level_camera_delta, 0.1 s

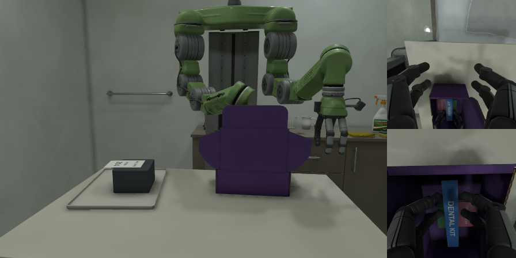R 143 301 876, 0 100 0, 12 0 99, 34, tips 18 -25 146, 18 25 147, -18 25 146, -18 -25 147. L 410 197 837, 0 100 0, -13 0 -99, 80, tips 18 48 147, 18 -48 147, -18 -48 147, -18 48 147. Base. Camera 341, 0 17 99, 100 0 0

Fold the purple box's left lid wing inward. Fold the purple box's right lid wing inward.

R500469504500500500493t500504500i500496500m500496500r500504500 L500492500499500500501t500501500i500500500m500500500r500500500 B500500500
